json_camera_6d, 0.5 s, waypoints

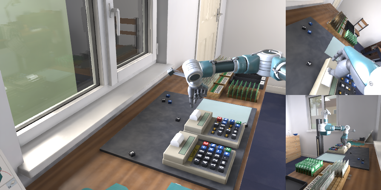R 239 37 1208, 1 91 41, 47 -37 80, 17, tips 15 25 124, 15 69 125, 7 43 74, -10 40 66, -22 39 59. Base. Camera 1413, -1 -91 -42
{"arm": {"position": [0.239, 0.037, 1.208], "rotation": [-0.881, -0.183, 0.436, 0.473, -0.371, 0.800], "gripper": 0.017, "thumb": [0.015, 0.025, 0.124], "index": [0.015, 0.069, 0.125], "middle": [0.007, 0.043, 0.074], "ring": [-0.010, 0.040, 0.066], "little": [-0.022, 0.039, 0.059]}, "base": [0.000, 0.000, 0.000]}

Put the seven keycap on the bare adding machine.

{"arm": {"position": [0.174, 0.089, 1.255], "rotation": [-0.887, -0.178, 0.425, 0.461, -0.374, 0.805], "gripper": 0.017, "thumb": [0.015, 0.024, 0.124], "index": [0.015, 0.069, 0.125], "middle": [0.006, 0.043, 0.074], "ring": [-0.010, 0.040, 0.066], "little": [-0.021, 0.039, 0.059]}, "base": [0.000, 0.000, 0.000]}
